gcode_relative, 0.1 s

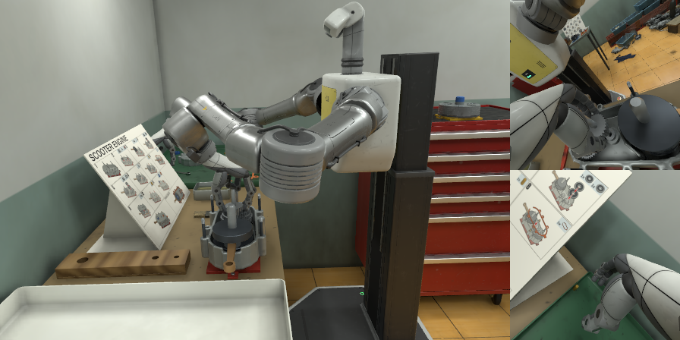R 725 -198 872, 0 0 -100, 96 29 0, 68, tips 12 9 134, 25 93 136, 7 92 135, -11 43 71. L 414 283 890, 1 0 -100, 94 33 1, 39, tips 14 -23 134, 25 -78 135, 6 -79 135, -11 -47 60. Base. Camera 347 1118 1243, 1 -96 -30, -100 0 -4

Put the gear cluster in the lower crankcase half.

T1 G91 G1 X0.0 Y0.0 Z0.0 A0.0 B0.0 C0.0 S67.6
T2 G91 G1 X-0.4 Y0.0 Z-0.7 A0.0 B0.0 C0.0 S24.1
